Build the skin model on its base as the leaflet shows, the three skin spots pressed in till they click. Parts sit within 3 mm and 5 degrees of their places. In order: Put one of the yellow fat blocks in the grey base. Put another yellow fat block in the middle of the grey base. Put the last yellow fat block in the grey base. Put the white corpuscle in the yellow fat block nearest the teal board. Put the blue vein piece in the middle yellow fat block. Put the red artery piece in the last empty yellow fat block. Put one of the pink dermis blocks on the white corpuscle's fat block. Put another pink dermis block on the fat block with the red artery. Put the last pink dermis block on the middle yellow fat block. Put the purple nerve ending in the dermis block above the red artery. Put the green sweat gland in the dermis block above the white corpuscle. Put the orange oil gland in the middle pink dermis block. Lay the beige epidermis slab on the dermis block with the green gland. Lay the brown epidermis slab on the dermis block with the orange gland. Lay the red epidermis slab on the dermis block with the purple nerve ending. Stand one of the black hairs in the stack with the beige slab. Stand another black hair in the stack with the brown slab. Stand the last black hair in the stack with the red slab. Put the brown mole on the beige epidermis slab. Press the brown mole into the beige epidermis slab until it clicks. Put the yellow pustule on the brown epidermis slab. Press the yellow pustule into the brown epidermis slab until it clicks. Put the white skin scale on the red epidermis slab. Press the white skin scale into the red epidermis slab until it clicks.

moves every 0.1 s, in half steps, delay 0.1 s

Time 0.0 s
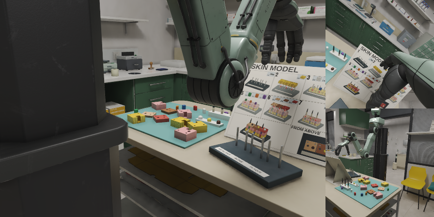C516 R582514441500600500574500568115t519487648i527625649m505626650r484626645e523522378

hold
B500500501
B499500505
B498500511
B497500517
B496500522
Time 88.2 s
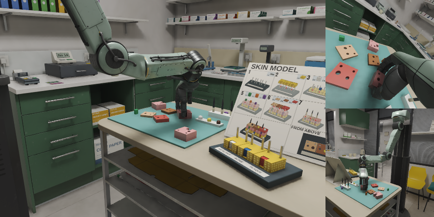C516 R518579517500600500490500600055t520519649i530592650m508593650r487548580e454514441

Rt500503500i500499500m500499500
Rt501511499i500497500m500497499r500500497
Rt501519497i500493499m500494498r500500496
R499498498t501520497i499492499m500492498
R501484496t501520496i499489498m500489497r500500497
R505466486500504500500r500500497
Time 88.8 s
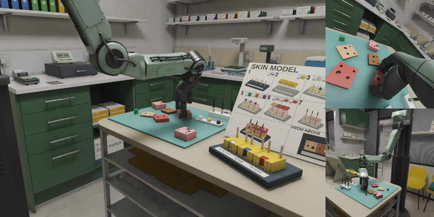C516 R518578516500600500490500600051t520521649i531591650m508591650r487548576e454515440

R516456460500516500500r500500497
R526454433500526500500r500501497
R530456418500530500500m499490498r500501497
R533462413498532501500
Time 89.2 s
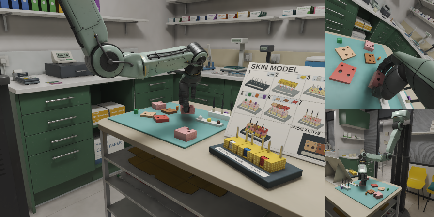C516 R522569506500600500504500600051t520521648i531590650m509591649r487549572e449517433

R535468412498534501500r500501497
R536472410498536501500
R536474408498536501500
R536474408498534501500r500501498
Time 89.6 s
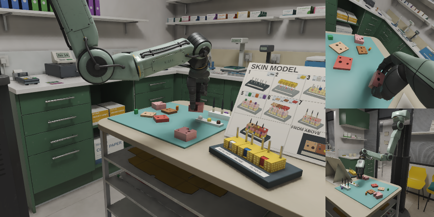C516 R529562488500600500527500596051t520521648i530590650m508591650r487550569e446519428

R536476410500534500500
R536480408498536501500
R536482408498536501500
R536482410498534501500
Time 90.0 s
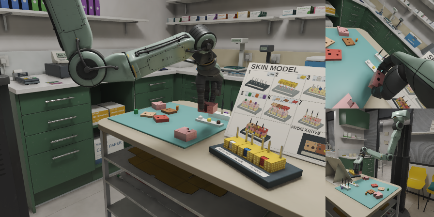C516 R537557468500600500552500585051t520521648i530590650m508591650r487551567e443520423

R536484408498534501500
R536486408498536499500
R536488410498536499500
R535492412498534501500
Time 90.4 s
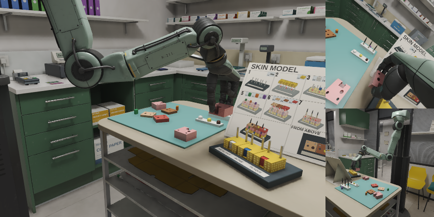C516 R545553445500600501576500566051t520521648i530590650m508591650r487551567e444520419

R532500419498530501500
R527508431498526499500
R519518454498518499500
R508524477
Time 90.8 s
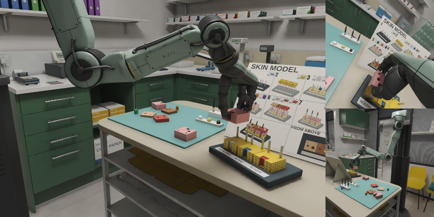C516 R552554428499600500588500548051t520521648i530590650m508591650r487551567e445520416

R502514493499502498500
R500504500499502498500
hold
hold
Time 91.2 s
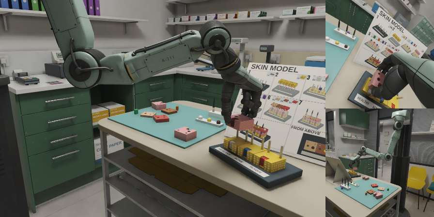C516 R552557427500600500589500546051t520521648i530590650m508591650r487551567e445520416

R498500499498500499500
hold
R498506499
R500512500
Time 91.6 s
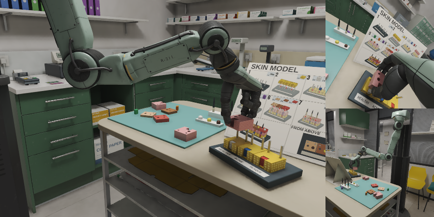C516 R552557426501600499589500545051t520521648i530590650m508591650r487551567e444520416

R500516500
R500514500
R500518500
R500526500
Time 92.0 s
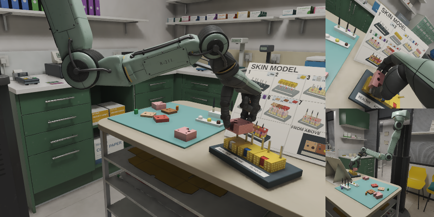C516 R552560426501600499589500545051t520521648i530590650m508591650r487551567e443520416

R500528500
R498526501
R498522501
R500516500
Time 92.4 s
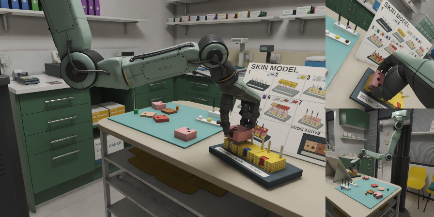C516 R552566426500600499589500546051t520521648i530590650m508591650r487551567e442520416

R500508500
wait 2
Rt500510499i500495499m500495499
Rt500499500i500499500m500499500
Ri500501500m500501500
hold
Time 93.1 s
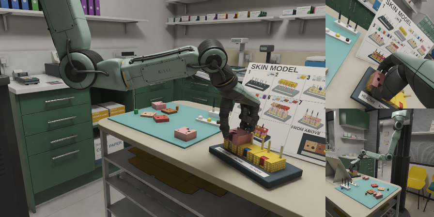C516 R552568426501600499589500545053t520519649i531591650m508591650r487551567e442520416

Rt501500500i500501500m500501500
Rt500499500i500502500m500501500
Rt500496500i500506500m500506500r500500501
Rt500491500i500509500m500509500r500498506
R500500500t500491500i500509500m500510500
Rt500494500i500506500m500506500r500499508
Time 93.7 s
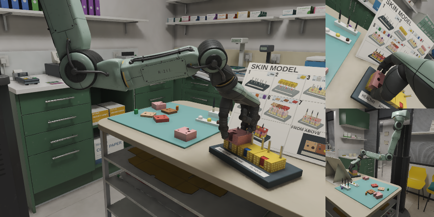C516 R552568426501600499589500546070t520511649i531600650m508600650r487549572e442520416

Rr500499507
hold
R499490502r500499503
R496472507500498500500
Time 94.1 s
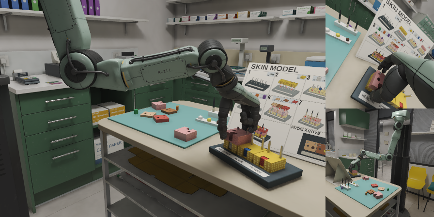C516 R552567426501600499589500545075t520509649i531603650m508603650r487548579e442520416

R487464528500490500500r500500501
R473470561500478500500
R460480585500470500500
R454486593500468500500
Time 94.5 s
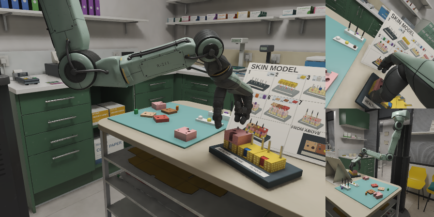C516 R546561438501600499581499558075t520509649i531603650m508603650r487548580e440521418

R453492595501466502500
R455496597501466502500
R457498596501466502500
R455498595502466501500
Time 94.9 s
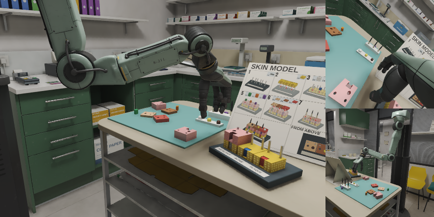C516 R537560457501600498566500575075t520509649i531603650m508603650r487548580e437521420

R455500595502466501500
R455502597502466501500
R455502597502466501500
R455502597502466501500
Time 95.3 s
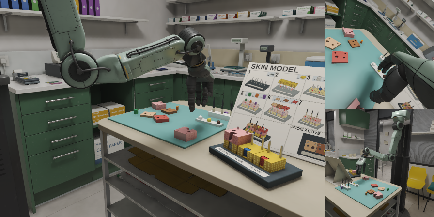C516 R526560481501600499542501591075t520509649i531603650m508603650r487548580e438521425

R455506597501466502500
R455506595501466502500
R455506597502466501500
R455508597502466501500
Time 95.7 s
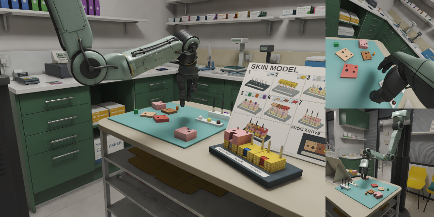C516 R517561499500600498520502598075t520509649i531603650m508603650r487548580e441520429

R455508597502466499500
R455508597502466499500
R455510595502466501500
R455512595502466501500
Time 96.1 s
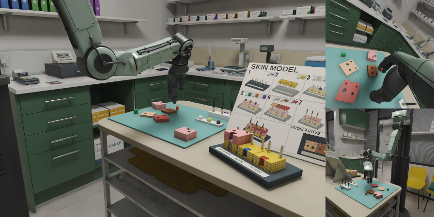C516 R506563523501600498490502600075t520509649i531603650m508603650r487548580e447517441

R455516597502466501500
R455518597502466501500
R458520590502470501500
R463522580502474499500
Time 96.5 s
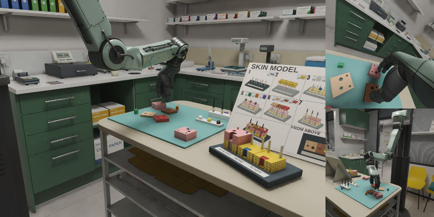C516 R496567544500600499466501594075t520509649i531603650m508603650r487548580e453510454

R473526561502478499500
R485526535502488499500
R493520514502496499500
R499510504
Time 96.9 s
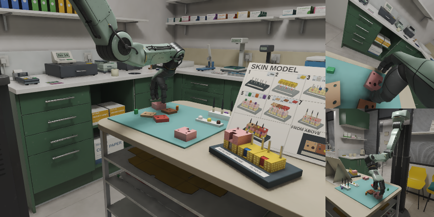C516 R491573553501600499455501590075t520509649i531603650m508603650r487548580e455506462

hold
hold
R500514500501500502500t500502500i500498500m500498500
R500526500t500506500i500495500m500495500
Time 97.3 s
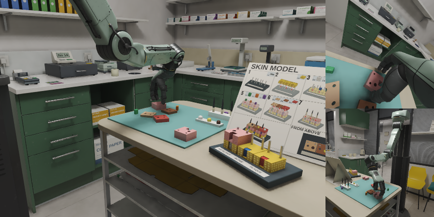C516 R491573553500600499456501590075t520509649i531603650m508603650r487548580e455506462

R502524501
R502518499502500499500t500505500i500495500m500495500
R499510498t500504500i500495500m500495500
Rt500504500i500495500m500495500
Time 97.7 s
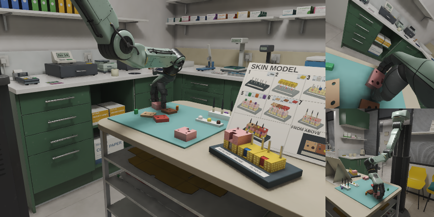C516 R492579553500600500455500589062t520515649i531596650m508597650r487548580e456505463

Rt500504500i500495500m500495500
Rt500504500i500495500m500495500
Rt500504500i500495500m500499500
Ri500499500m500498500
Rt500511498i500496499m500495498r500501497
R500498500t501518497i499492498m500491497r500500496
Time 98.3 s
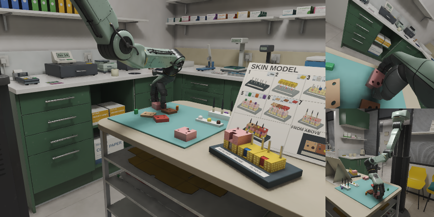C516 R492578553500600500455500590055t520518649i531592650m508593650r487548580e456505463

R503482495500502500500t501519497
R505464488500506500500t501519497i499490499m500490498r500500497
R514456467500518500500r500500497
R525458448500530500500r500500497
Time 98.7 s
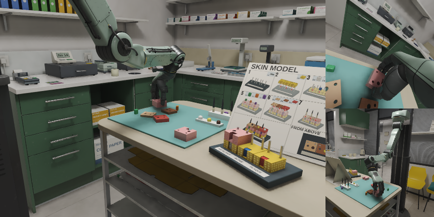C516 R493572550500600500462500592053t520520648i531591650m508592650r487549574e454509458

R529466438500534500500r500501497
R531474436501536502500t501520497r500501497
R531480436498538501500
R531482438498536501500r500501497
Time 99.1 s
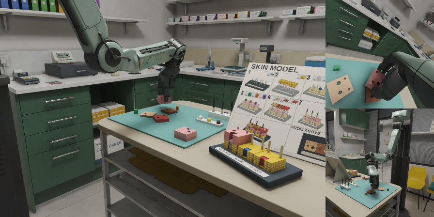C516 R500566535500600501489499599053t520520648i531591650m508592650r487550571e447515446

R531482438498536501500
R531484436498536501500
R531486436500536500500r500501498
R531486436499536498500
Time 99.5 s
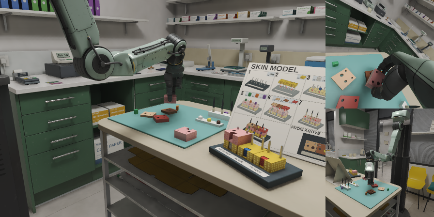C516 R507562521499600501517499599053t520520648i531591650m508592650r487551568e442519436

R531488438498536499500
R531488438498536501500
R531488438498536501500
R531490436498536501500
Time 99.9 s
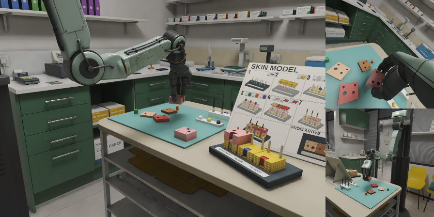C516 R513560509499600501540500592053t520520648i531591650m508592650r487551567e438521431

R531490438499536498500
R531490436499536498500
R531490438498536501500
R529492438498536501500
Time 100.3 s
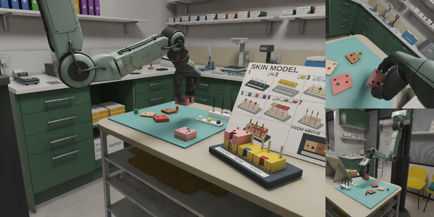C516 R520557495499600501564499577053t520520648i531591650m508592650r487551567e433522426

R531492438498536499500
R531492438498536499500
R531492438498536501500
R531492436498536501500
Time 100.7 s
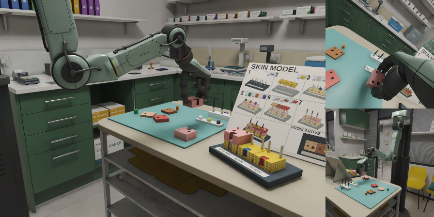C516 R526556481499600501583500556053t520520648i531591650m508592650r487551567e430522424

R531492438498536499500
R531494438499536498500
R529494438500536500500t502519497
R529494438498536501500
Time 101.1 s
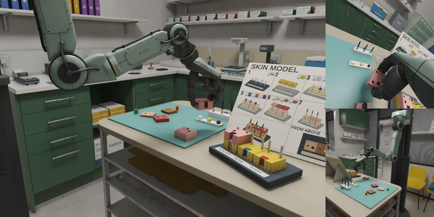C516 R534554465500600502596500527053t520520648i531591650m508592650r487551567e430522422

R531494438498536499500
R531494438498536499500
R531494438498536501500
R531494438498536501500
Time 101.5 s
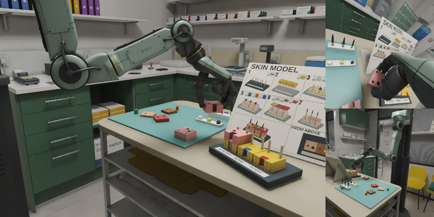C516 R540553452500600501600500503053t520520648i531591650m508591650r487551567e431522422

R531496438498536501500
R531496438498536499500
R531496438498536499500
R531498438498536501500
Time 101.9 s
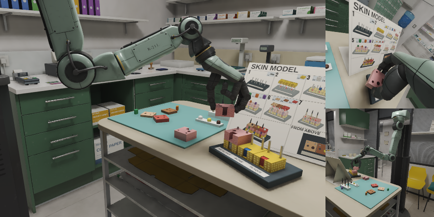C516 R548552436500600501596500471053t520520648i531591650m508591650r487551567e437521422

R531498438500536500500
R529498438498536501500
R531498438498536501500
R531500438498536501500
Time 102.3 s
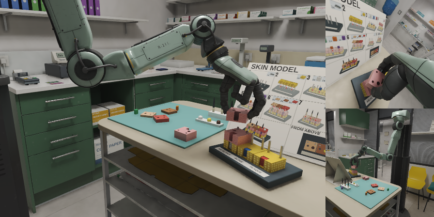C516 R554552424500600501586500449053t520520648i531591650m508591650r487551567e443520422

R531500438498538499500
R531500438498536499500
R531502436498536501500
R529504438500536500500
